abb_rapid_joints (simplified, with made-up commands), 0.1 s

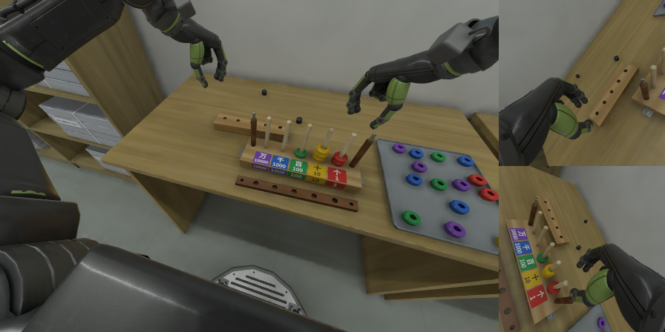R joints 96 45 -67 105 88 -81 21, 482 -125 989, 1 1 -100, 77 64 1, 41, tips 15 18 124, 24 75 125, 6 75 125, -10 40 66, -22 39 59. L joints 113 59 -87 98 94 -73 17, 516 252 1002, 2 -2 -100, -91 42 -3, 32, tips 15 -23 124, 24 -70 125, 6 -71 126, -10 -40 66, -21 -40 59. Torso joints 261. Base. Camera 94 22 1223, 60 18 -78, 29 -96 0
T_ROB_R: MoveAbsJ [96.5,45.2,-66.5,104.9,88.5,-80.6,21.4], v10, fine, tool0;
T_ROB_R: g_MoveTo 41.4;
T_ROB_R: Set_thumb [14.6,18.2,124.4];
T_ROB_R: Set_index [24.2,74.5,125.0];
T_ROB_R: Set_middle [5.8,74.8,125.4];
T_ROB_R: Set_ring [-9.6,40.1,66.1];
T_ROB_R: Set_little [-21.7,39.4,59.5];
T_ROB_L: MoveAbsJ [112.7,59.1,-87.3,98.2,94.3,-73.0,17.2], v10, fine, tool0;
T_ROB_L: g_MoveTo 32.1;
T_ROB_L: Set_thumb [15.0,-23.3,124.2];
T_ROB_L: Set_index [24.1,-70.1,125.3];
T_ROB_L: Set_middle [5.9,-70.7,125.5];
T_ROB_L: Set_ring [-9.5,-40.4,66.2];
T_ROB_L: Set_little [-21.0,-39.6,59.2];
Set_torso [260.6];
Set_base [0.0,0.0,0.0];

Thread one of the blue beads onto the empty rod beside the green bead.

T_ROB_R: MoveAbsJ [92.3,52.9,-65.2,106.0,89.9,-78.8,14.2], v400, fine, tool0;
T_ROB_R: g_MoveTo 41.3;
T_ROB_R: Set_thumb [14.7,17.4,124.5];
T_ROB_R: Set_index [24.2,74.4,124.9];
T_ROB_R: Set_middle [5.8,74.6,125.3];
T_ROB_R: Set_ring [-9.6,40.1,66.2];
T_ROB_R: Set_little [-21.3,39.4,58.9];
T_ROB_L: Set_thumb [15.3,-22.8,124.5];
T_ROB_L: Set_index [24.1,-70.7,125.5];
T_ROB_L: Set_middle [5.8,-70.9,125.6];
T_ROB_L: Set_little [-20.7,-39.6,59.3];
Set_base [0.0,0.1,0.0];
